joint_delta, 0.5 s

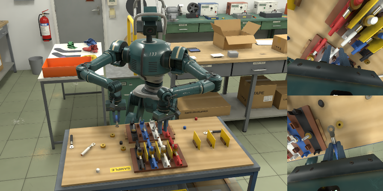R joints 82 17 -88 87 -97 90 41, 471 -26 92, 0 0 -100, 49 -87 0, 13. L joints 82 52 -86 98 85 -87 105, 480 253 97, 1 -1 -100, 86 -51 2, 26. Torso joints 419. Base. Camera 1666 626 903, -83 -34 -44, -38 93 0

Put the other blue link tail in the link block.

R513331503501507526648494 L496590535418513481615500 B500500500
